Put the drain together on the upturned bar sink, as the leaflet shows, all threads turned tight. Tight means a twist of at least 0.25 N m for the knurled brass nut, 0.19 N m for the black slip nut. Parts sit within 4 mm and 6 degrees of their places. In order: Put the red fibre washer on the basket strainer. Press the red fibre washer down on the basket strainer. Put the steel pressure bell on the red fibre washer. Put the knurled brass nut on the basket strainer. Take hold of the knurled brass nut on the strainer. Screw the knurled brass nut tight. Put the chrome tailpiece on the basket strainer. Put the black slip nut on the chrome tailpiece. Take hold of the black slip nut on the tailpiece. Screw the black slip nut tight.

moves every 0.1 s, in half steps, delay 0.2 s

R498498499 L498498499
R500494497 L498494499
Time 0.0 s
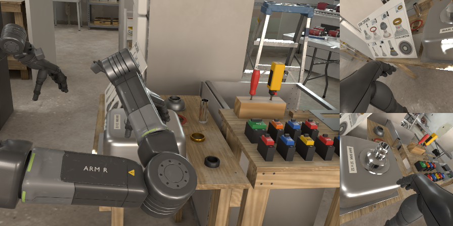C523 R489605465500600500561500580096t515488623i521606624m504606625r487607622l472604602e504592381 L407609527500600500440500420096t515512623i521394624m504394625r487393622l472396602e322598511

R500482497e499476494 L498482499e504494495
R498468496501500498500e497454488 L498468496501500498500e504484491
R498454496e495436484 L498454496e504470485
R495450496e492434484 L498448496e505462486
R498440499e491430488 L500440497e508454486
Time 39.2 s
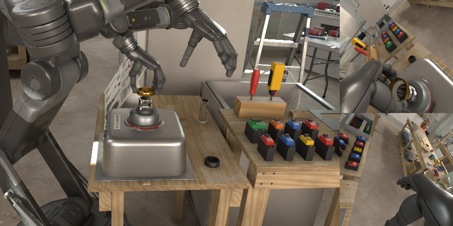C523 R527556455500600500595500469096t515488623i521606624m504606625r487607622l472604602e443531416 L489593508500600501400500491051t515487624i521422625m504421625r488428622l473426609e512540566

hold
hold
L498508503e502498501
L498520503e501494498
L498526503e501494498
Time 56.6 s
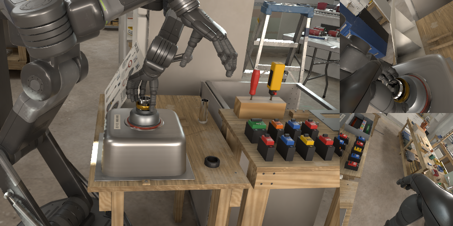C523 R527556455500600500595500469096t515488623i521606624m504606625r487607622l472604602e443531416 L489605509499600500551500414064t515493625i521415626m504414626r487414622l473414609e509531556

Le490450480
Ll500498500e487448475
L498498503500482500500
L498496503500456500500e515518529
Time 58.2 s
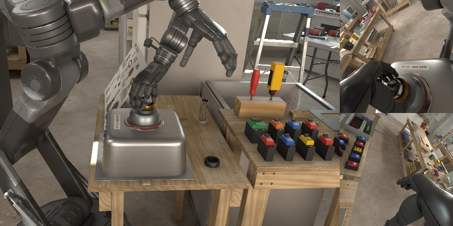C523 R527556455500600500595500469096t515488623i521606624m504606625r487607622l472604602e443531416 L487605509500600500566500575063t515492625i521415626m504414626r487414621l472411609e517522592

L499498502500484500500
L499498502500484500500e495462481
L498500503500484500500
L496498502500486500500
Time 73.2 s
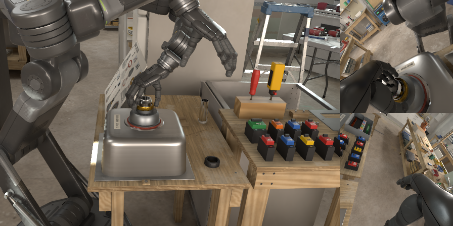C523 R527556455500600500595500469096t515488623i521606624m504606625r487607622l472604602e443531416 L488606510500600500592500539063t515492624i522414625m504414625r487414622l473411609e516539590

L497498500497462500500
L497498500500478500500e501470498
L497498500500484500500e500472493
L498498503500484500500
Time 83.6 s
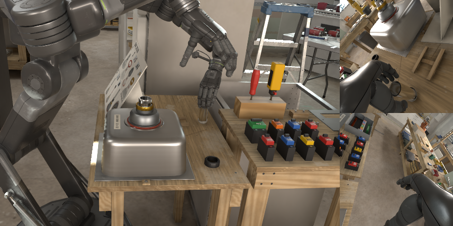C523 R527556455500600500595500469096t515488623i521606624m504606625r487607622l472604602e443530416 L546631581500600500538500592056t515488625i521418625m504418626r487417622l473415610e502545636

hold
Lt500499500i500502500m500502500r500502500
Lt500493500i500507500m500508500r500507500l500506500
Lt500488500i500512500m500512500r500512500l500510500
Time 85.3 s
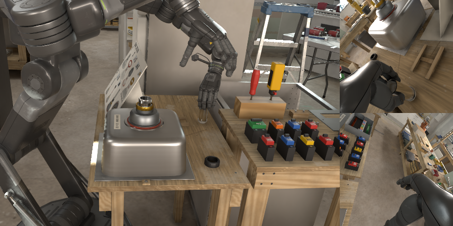C523 R527556455500600500595500469096t515488623i521606624m504606625r487607622l472604602e443530416 L546634581500600500538500592027t515474624i521432625m504431626r487438622l472436609e502546635

L500496497
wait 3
L496480499
L492460494
L481436478500504500500
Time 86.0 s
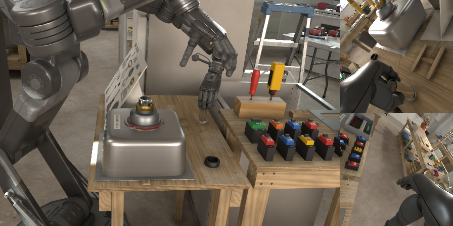C523 R527556455500600500595500469096t515488623i521606624m504606625r487607622l472604602e443530416 L547634581500600500538500592027t515474624i521432625m504431626r487438622l472436609e502546635

L464422458500506500500
L449414441500508500500
L441414429500510500500
L436418423500512500500
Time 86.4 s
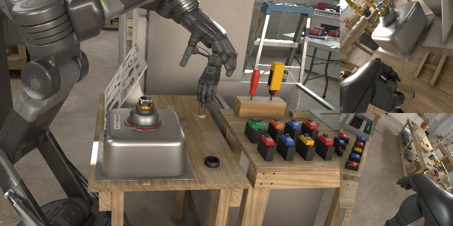C523 R527556455499600500595500469096t515488623i521606624m504606625r487607622l472604602e443530416 L544624577500600500540500592027t515474624i521432625m504431626r487438622l472436609e501541638

L434424422500512500500
L432428421499512502500
L432432421499512502500e521470473
L430432417499512502500
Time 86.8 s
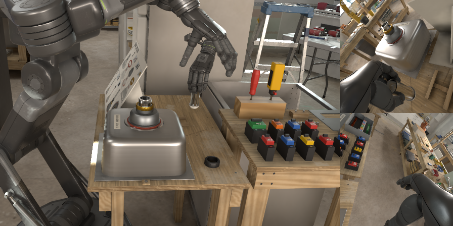C523 R527556455500600500595500469096t515488623i521606624m504606625r487607622l472604602e443530416 L532608563501600501547499589027t515474624i521432625m504431626r487438622l472436609e502534640

L430434417500512500500
L429436415500514500500
L429436415500514500500
L428438417499512502500
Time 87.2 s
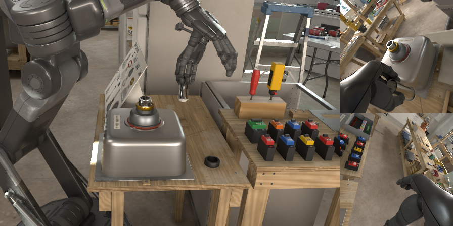C523 R527556455499600500595500469096t515488623i521606624m504606625r487607622l472604602e443530416 L519596547500600500553500585027t515474624i521432625m504431626r487438622l472436609e506528634

L426442416499512502500
L427446414500512500500
L427448411500512500500e526462414
L426454413500510500500e521464413
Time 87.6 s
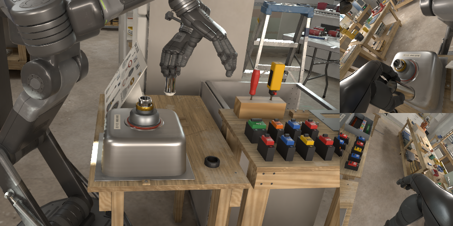C523 R527556455499600500595500469096t515488623i521606624m504606625r487607622l472604602e443530416 L506584531500600501560500580027t515474624i521432625m504431626r487438622l472436609e511524623

L430466421500508500500
L441484435497506500500
L460504457499504502500
L480510480
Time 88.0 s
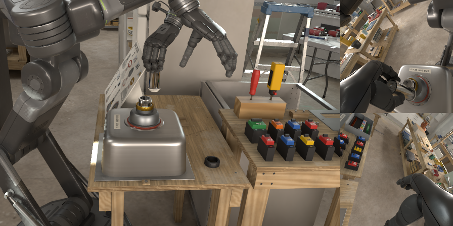C523 R527556455500600500595500469096t515488623i521606624m504606625r487607622l472604602e443530416 L493576514500600501566499575027t515474624i521432625m504431626r487438622l472436609e516517606

Lt501482495m501509497
L500498503498500499500
hold
hold
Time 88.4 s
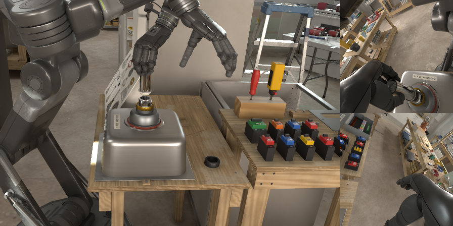C523 R527556455500600500595500469096t515488623i521606624m504606625r487607622l472604602e443530416 L487577508499600501567500574027t515474624i521432625m504431626r487438622l472436609e517517599

L499504504497500500500
L501512508496500499500
L501518508
L500518507
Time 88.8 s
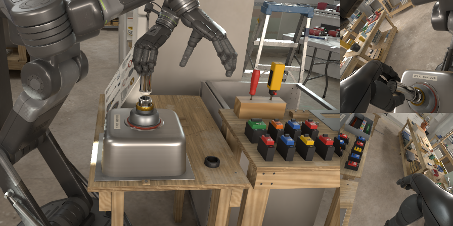C523 R527556455500600500595500469096t515488623i521606624m504606625r487607622l472604602e443530416 L488577508500600500568500574027t515474624i521433625m504432626r487438622l472436609e517517599

L498516503
L496514502
L497514500
L499512502
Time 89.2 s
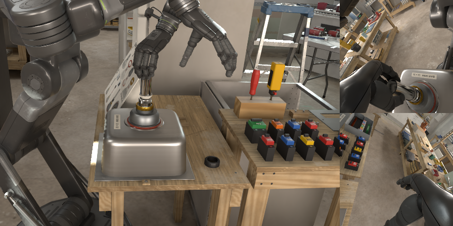C523 R527556455500600500595500469096t515488623i521606624m504606625r487607622l472604602e443530416 L488581509500600499568501574027t515474624i521433625m504432626r487438622l472436609e517519601

hold
hold
L499502502t501486497i499509498m500507498
L499502502t500495499i500503499m500502499
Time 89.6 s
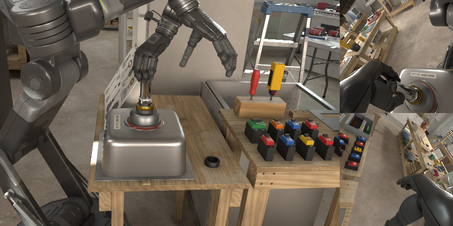C523 R527556455500600500595500469096t515488623i521606624m504606625r487607622l472604602e443530416 L488583509500600499568501574027t515474624i521433625m504432625r487438622l472436609e517521600

Lt500501500i500499500m500499500r500499500l500499500
Li500498500m500498500r500498500l500498500
Lt500501500i500498500m500498500r500497500l500497500
Lt500502500i500498500m500498500r500497500l500497500
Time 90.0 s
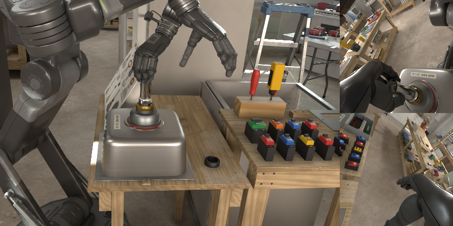C523 R527556455500600500595500469096t515488623i521606624m504606625r487607622l472604602e443530416 L488583509500600499568501574030t515476624i521432625m504431625r487438622l472436609e517521600

Lt500506500i500495500m500495500r500493500l500493500
Lt500508500i500492500m500493500r500489500l500487500
Lt500506500r500489500
Lr500492500l501493500
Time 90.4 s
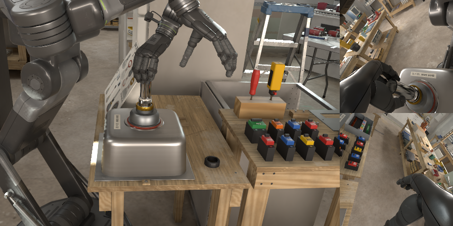C523 R527556455500600500595500469096t515488623i521606624m504606625r487607622l472604602e443530416 L488584509500600499568501574038t515480624i521427625m504426625r487432622l472430609e517521600

hold
Ll500499500
L499494502
L499474502
L499448502500498500500t500502500i499498500m500497500r500498500l500497500
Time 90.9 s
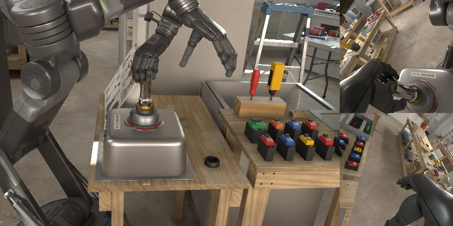C523 R527556455500600500595500469096t515488623i521606624m504606625r487607622l472604602e443530416 L488584509500600499568501574047t515484624i522422625m504422625r487422622l473420609e517521600

L503428502502492501500t500508500i499492500m500492500r500492500l500492500
L513424500502486504500t500510500i500490500m500490500r500490500l500490500
L535450497504476505500
L562484492506468509500
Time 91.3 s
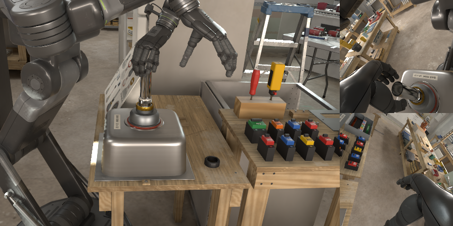C523 R527556455500600500595500469096t515488623i521606624m504606625r487607622l472604602e443530416 L488576509500600499566501575053t515487624i521419625m504419625r487419622l472416609e517517601

L584524489509454512500
L595552487508442516500
L597572488507434518500
L593578490505428519500
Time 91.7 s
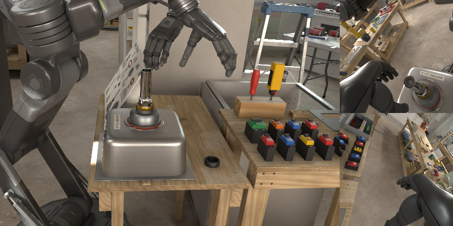C523 R527556455500600500595500469096t515488623i521606624m504606625r487607622l472604602e443530416 L498571507494600502550501587068t515494624i521412625m504412625r487411622l472409609e516514603

L590584491504424521500
L584586492501422521500e502522494
Re502502501 L574586491497426520500e501488476
L566582493495430519500e500456454
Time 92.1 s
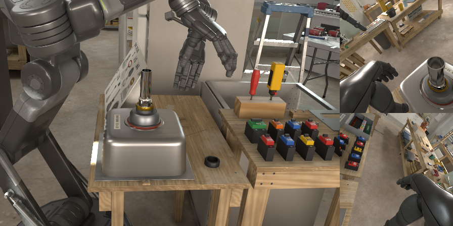C523 R527556455500600500595500469096t515488623i521606624m504606625r487607622l472604602e443530416 L516586505480598500505501600068t515494624i521412625m504412625r487411622l472409609e517520603

L568582494492430517500e500462437
L571588496491426516500e502490438
L571598499488424516500
L567604498486426515500
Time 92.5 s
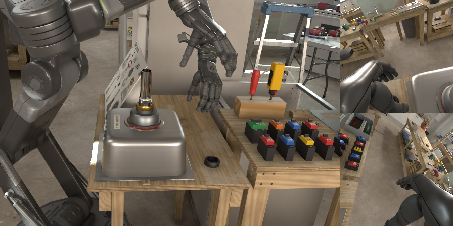C523 R527556455500600500595500469096t515488623i521606624m504606625r487607622l472604602e443531416 L530602503469594486459500591068t515495624i521412625m504412625r487411622l472409609e517516596

L557608498486432512500
L547604498488440509500e495596474
L533594500490452507500
L517578501492466504500
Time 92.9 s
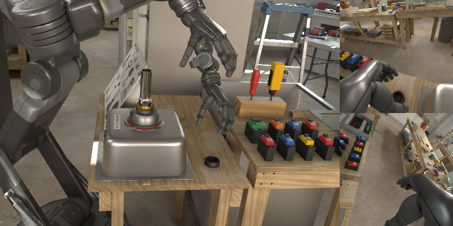C523 R527556455500600500595500469096t515488623i521606624m504606625r487607622l472604602e443531416 L543621501472589463421500561068t515495624i521412625m504412625r487411622l472409609e517525587

L506550502494480501500
L499522502
L499504502
hold
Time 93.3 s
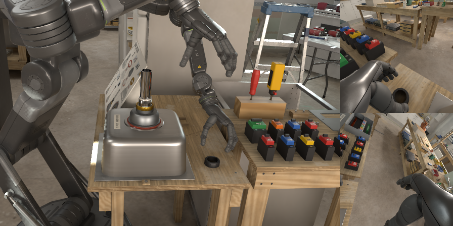C523 R527556455500600500595500469096t515488623i521606624m504606625r487607622l472604602e443531416 L549637501479585452408500540068t515495624i521412625m504412625r487411622l472409609e516541585

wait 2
Lt500502500i500497501m500499500r500502499
Lt500508501i501492501m501494501r500518495l502509502
Lt500514500i502486500m501487501r502542475l504532498
Lt500514498i502487498m502485499r502542457l507551475
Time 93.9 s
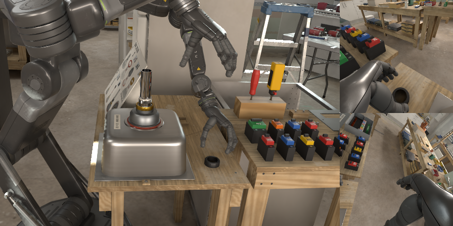C523 R527556455500600500595500469096t515488623i521606624m504606625r487607622l472604602e443531416 L549638501480585452408500539071t515496624i521409626m504411625r487413621l472410609e515542585

Lt500509498m502489499r499526457l505539455
Lm501494499r501508474l501515459
Ll500499476
Ll501499494
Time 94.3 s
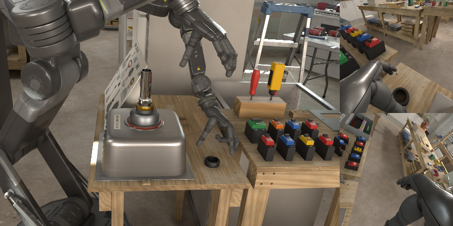C523 R527556455500600500595500469096t515488623i521606624m504606625r487607622l472604602e443531416 L549638501480585452408500539096t515511623i523395624m506395625r489460575l479463575e515542585

L499500502t500497501i500507501m500503500r500499495l501500496
L497506500499498502500t500491501i500513501m500509500
L496512499t500488501i500515501m500512500e495524506
L494516501t500488500i500505500m500512500
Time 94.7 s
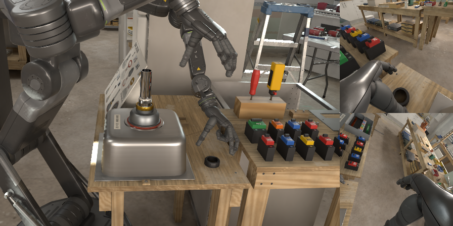C523 R527556455500600500595500469096t515488623i521606624m504606625r487607622l472604602e443531416 L549638501480585452408500539096t515510624i523399625m506396625r490460568l479461561e515542585

L496518502t500494500m500501500
L496516502t500495501i500505500m500503500r500500499
L497518500t500497500i500503500m500503500r501500500
L497518500t500494500i500501500m500503500
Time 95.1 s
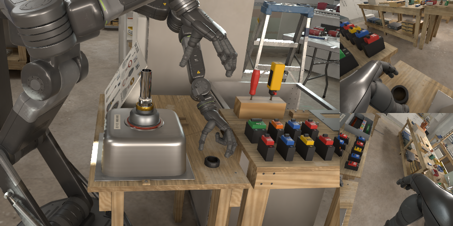C523 R527556455500600500595500469096t515488623i521606624m504606625r487607622l472604602e443531416 L548641501480585451408500538075t515497624i523408625m506406625r490460566l479461560e514547586

L497518500t501487500i500503501m500505500r500500497l500500498e490530503
L499516502t500501500i501500500m500502500r499500500l500500501
L498518503l500500501
L499520504i500499499l500500501
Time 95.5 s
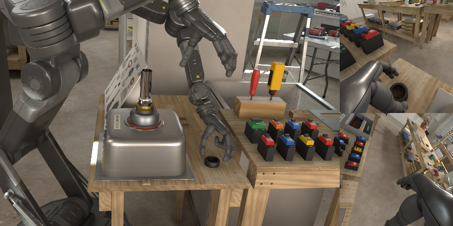C523 R527556455500600500595500469096t515488623i521606624m504606625r487607622l472604602e443531416 L548645500480585451408500538061t515488625i523413626m506411625r490460565l479461559e513551586

L499518502
L499512502
hold
hold
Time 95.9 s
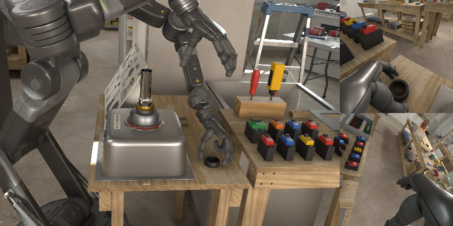C523 R527556455500600500595500469096t515488623i521606624m504606625r487607622l472604602e443531416 L548649500480585451407500538068t515494625i524412625m506412625r490460566l479461560e511556586

Lt500498499i500505500m500503500
Lt500492499i500510500m500509500
Lt500488500i500513500m500512500
Lt500488500i500505500m500512500
Lt500496500i500505500m500505500
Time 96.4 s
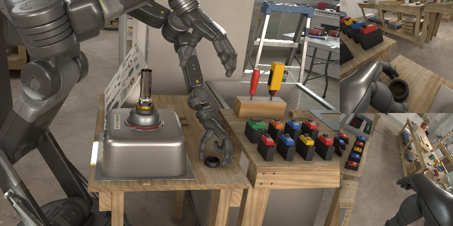C523 R527556455500600500595500469096t515488623i521606624m504606625r487607622l472604602e443531416 L548649500480585451407500538061t515492624i524417625m507414625r490460566l479461560e511557586

Lt500501500i500501500m499500500
Lt500494499i500505499m499503499r500500499l500500499
Lt501484498i499507499m499507499r500500497l501500497
Lt502479497i499509499m499509498
Lt502481497i499509499r500500497l501499497
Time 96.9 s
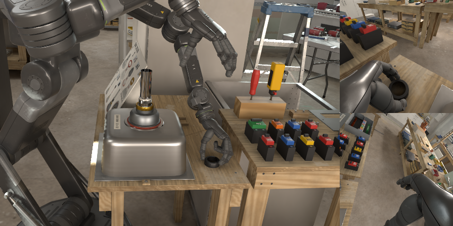C523 R527556455500600500595500469096t515488623i521606624m504606625r487607622l472604602e443531416 L548649500480585451407500538047t515485624i524424625m507422625r490460565l478461559e511557586

Lt502480496i499512498m500511498r500500497l501500497
Ll500500498
Lt501481496r500500497l500500498
Ll500500498
L499488502r500499497l500499498
L499472502500498500500e508482509
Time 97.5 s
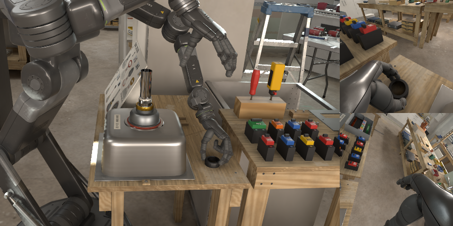C523 R527556455500600500595500469096t515488623i521606624m504606625r487607622l472604602e443531416 L548649500480585451407500538045t515483624i524424625m507422625r490460560l479460555e511557586

L499440502e517458521
L496410502500494500500t502480496r500499499l500499498
L490386503500492500500
L484380505500490500500e523402530
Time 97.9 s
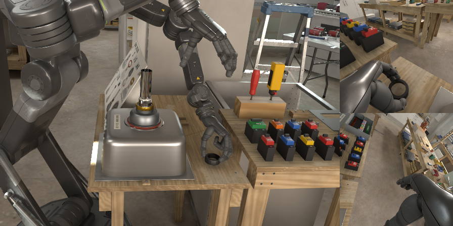C523 R527556455500600500595500469096t515488623i521606624m504606625r487607622l472604602e443531416 L548645501481585451407500537045t515484624i524424625m507423625r490459558l478459553e512553588

L475376506500490500500r500499499
L468376506500490500500e509414537
L461376508500488500500e504420534
L453380509499488502500
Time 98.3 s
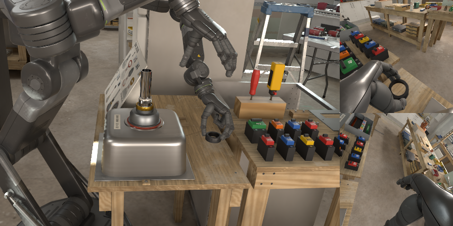C523 R527556455500600500595500469096t515488623i521606624m504606625r487607622l472604602e443531416 L545623501484585450405500531045t515484624i524424625m507423625r490458557l478459551e517535594

L446384509499488502500
L437388510499488502500e493422520
L429394511500486500500
L423398512500486500500
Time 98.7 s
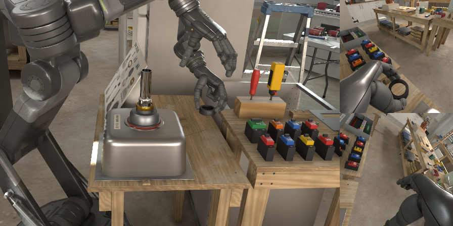C523 R527556455500600500595500469096t515488623i521606624m504606625r487607622l472604602e443531416 L537600502488585449403500523045t515484624i524424625m507423625r490458556l478459551e517521601

L415408513500486500500e489438501
L406412514500488500500e488438493
L398424515500488500500e489446481
L392432516499488502500e487450470
